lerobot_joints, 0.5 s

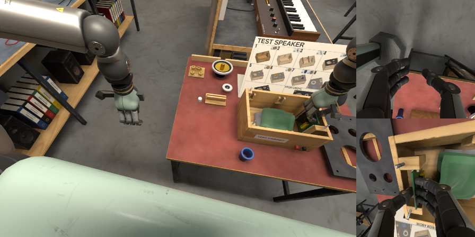R joints 110 42 -134 79 -70 8 31, 595 -452 938, 2 -25 -97, -5 97 -25, 0, tips 0 -10 145, 23 6 146, 0 6 146, -23 6 146. L joints 121 51 -125 133 -71 7 -4, 399 248 981, 0 1 -100, 99 16 0, 27, tips 0 23 145, 23 -21 147, 0 -22 147, -23 -21 147. Torso joints 761. Base. Camera 122 16 1473, 52 12 -85, 23 -97 0
{"right_j1.pos": 109.9, "right_j2.pos": 42.0, "right_j3.pos": -134.0, "right_j4.pos": 78.5, "right_j5.pos": -70.3, "right_j6.pos": 7.6, "right_j7.pos": 31.1, "right_grip.pos": 0, "right_thumb_x.pos": 0.0, "right_thumb_y.pos": -10.3, "right_thumb_z.pos": 144.5, "right_index_x.pos": 23.0, "right_index_y.pos": 6.1, "right_index_z.pos": 145.8, "right_middle_x.pos": 0.0, "right_middle_y.pos": 6.1, "right_middle_z.pos": 146.0, "right_ring_x.pos": -23.0, "right_ring_y.pos": 6.5, "right_ring_z.pos": 145.8, "left_j1.pos": 120.9, "left_j2.pos": 51.1, "left_j3.pos": -124.8, "left_j4.pos": 132.5, "left_j5.pos": -70.7, "left_j6.pos": 7.2, "left_j7.pos": -3.7, "left_grip.pos": 21, "left_thumb_x.pos": 0.0, "left_thumb_y.pos": 22.7, "left_thumb_z.pos": 145.0, "left_index_x.pos": 23.0, "left_index_y.pos": -20.8, "left_index_z.pos": 146.6, "left_middle_x.pos": 0.0, "left_middle_y.pos": -21.6, "left_middle_z.pos": 146.7, "left_ring_x.pos": -23.0, "left_ring_y.pos": -21.4, "left_ring_z.pos": 146.5, "t1.pos": 761.0, "forward.pos": 0.0, "left.pos": 0.0, "turn_left.pos": 0.0}

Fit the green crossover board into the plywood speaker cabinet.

{"right_j1.pos": 109.4, "right_j2.pos": 41.6, "right_j3.pos": -134.2, "right_j4.pos": 79.1, "right_j5.pos": -70.3, "right_j6.pos": 6.0, "right_j7.pos": 32.3, "right_grip.pos": 0, "right_thumb_x.pos": 0.0, "right_thumb_y.pos": -9.4, "right_thumb_z.pos": 144.6, "right_index_x.pos": 23.0, "right_index_y.pos": 12.1, "right_index_z.pos": 144.7, "right_middle_x.pos": 0.0, "right_middle_y.pos": 12.1, "right_middle_z.pos": 144.9, "right_ring_x.pos": -23.0, "right_ring_y.pos": 12.4, "right_ring_z.pos": 144.8, "left_j1.pos": 120.9, "left_j2.pos": 51.1, "left_j3.pos": -124.8, "left_j4.pos": 132.6, "left_j5.pos": -70.7, "left_j6.pos": 7.2, "left_j7.pos": -3.7, "left_grip.pos": 21, "left_thumb_x.pos": 0.0, "left_thumb_y.pos": 22.5, "left_thumb_z.pos": 145.0, "left_index_x.pos": 23.0, "left_index_y.pos": -20.2, "left_index_z.pos": 146.6, "left_middle_x.pos": 0.0, "left_middle_y.pos": -21.7, "left_middle_z.pos": 146.5, "left_ring_x.pos": -23.0, "left_ring_y.pos": -21.3, "left_ring_z.pos": 146.4, "t1.pos": 761.0, "forward.pos": 0.0, "left.pos": -0.2, "turn_left.pos": 0.0}
